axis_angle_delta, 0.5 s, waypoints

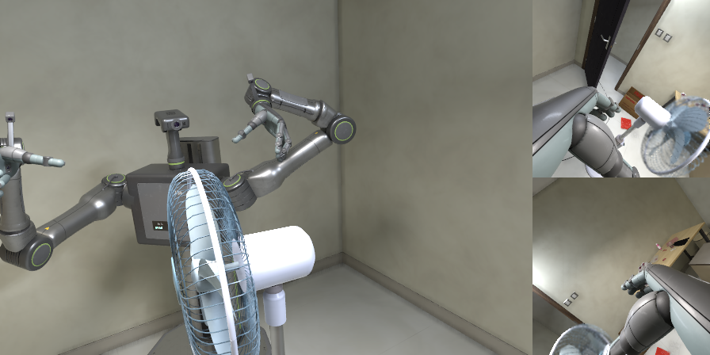R 705 50 1315, 6 98 -16, 100 -5 4, 114, tips 18 -13 147, 25 124 148, 5 125 149, -15 125 145, -33 123 122. L 295 413 1280, 78 -28 -56, -17 -96 24, 114, tips 18 13 147, 25 -124 148, 5 -124 149, -15 -125 145, -33 -123 122. Camera 1268 729 1460, -92 -28 -26, -27 96 -7

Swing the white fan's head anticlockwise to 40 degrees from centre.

right position: 0.0 0.0 2.5
left position: 0.0 0.0 2.5
